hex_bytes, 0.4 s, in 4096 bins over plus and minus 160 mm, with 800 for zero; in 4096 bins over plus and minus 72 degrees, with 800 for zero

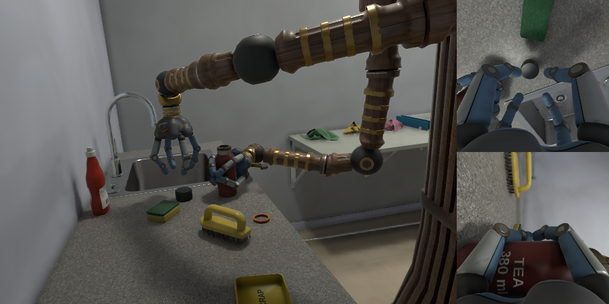R -68 363 1044, -53 0 -85, -60 -71 37, 4, tips 0 -12 169, 13 -2 169, 0 12 169, -13 -1 169. L -198 334 1083, 0 100 0, -85 0 -53, 70, tips 0 44 178, 45 0 179, 0 -45 179, -44 0 178. Camera 453, -2 26 96, 100 7 0

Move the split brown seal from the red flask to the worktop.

800800800800800800FFF8008008008008008008008008008008008008E56474697FA80386DAD08007E57F37AE7FD7F07FB84E7F182E8007FB
